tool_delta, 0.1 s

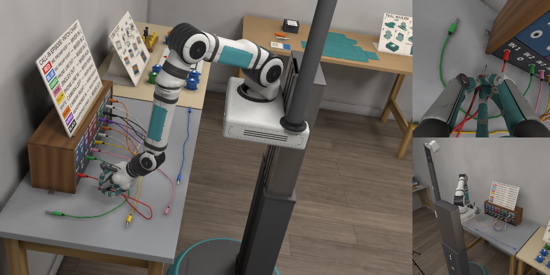R -224 1096 1273, -65 73 19, 49 21 85, 5, tips 0 -9 145, 11 -3 145, 3 6 144, -5 15 147, -13 -9 146. Camera 1169, 7 55 83, 99 -13 0

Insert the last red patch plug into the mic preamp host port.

R503499495500500500496t500504498i492503496m498496497r503488494l507507496
